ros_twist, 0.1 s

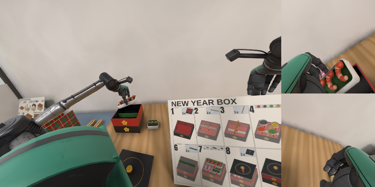R 657 135 238, 7 2 -100, 95 31 8, 18, tips 15 30 124, 20 63 125, 3 63 126, -13 63 122, -28 66 110. L 336 619 181, 13 6 -99, -66 -74 -13, 34, tips 15 -12 125, 14 -77 125, 6 -45 62, -10 -43 56, -22 -42 51. Base. Head 57 17. Camera 140 79 450, 45 80 -39, 83 -54 -16

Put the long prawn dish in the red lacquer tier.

right_twist: {linear: {x: 0.000, y: 0.000, z: 0.000}, angular: {x: 0.00, y: 0.00, z: 0.00}}
right_gripper: {position: 0.018}
right_thumb: {thumb_x: 0.000, thumb_y: 0.000, thumb_z: 0.000}
right_index: {index_x: 0.000, index_y: 0.000, index_z: 0.000}
right_middle: {middle_x: 0.000, middle_y: 0.000, middle_z: 0.000}
right_ring: {ring_x: 0.000, ring_y: 0.000, ring_z: 0.000}
right_little: {little_x: 0.000, little_y: 0.000, little_z: 0.000}
left_twist: {linear: {x: 0.009, y: 0.002, z: -0.085}, angular: {x: 0.15, y: 0.16, z: -0.04}}
left_gripper: {position: 0.018}
left_thumb: {thumb_x: 0.000, thumb_y: 0.000, thumb_z: 0.000}
left_index: {index_x: 0.000, index_y: 0.000, index_z: 0.000}
left_middle: {middle_x: 0.000, middle_y: 0.000, middle_z: 0.000}
left_ring: {ring_x: 0.000, ring_y: 0.000, ring_z: 0.000}
left_little: {little_x: 0.000, little_y: 0.000, little_z: 0.000}
cmd_vel: {linear: {x: 0.000, y: 0.000}, angular: {z: 0.00}}
head: {pan: 0.00, tilt: 0.00}
